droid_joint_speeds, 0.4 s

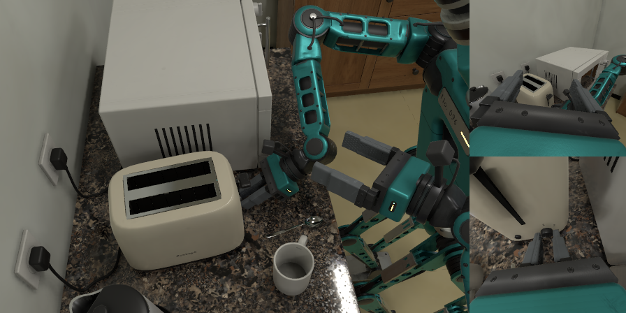R joints 99 15 -113 107 -147 70 108, 533 16 947, 81 14 -57, 13 -99 -6, 23. L joints 59 61 -10 136 -101 59 13, 401 160 1278, 74 -67 -7, -66 -70 -26, 94. Torso joints 170. Camera 571 535 1806, -2 -60 -80, -99 9 -4

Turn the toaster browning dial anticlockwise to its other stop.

[0.18, -0.58, -0.25, -0.33, 0.39, 0.58, -0.68, 0.80, 0.00, 0.00, 0.00, 0.00, 0.00, 0.00, 0.00, 0.00, 0.000]
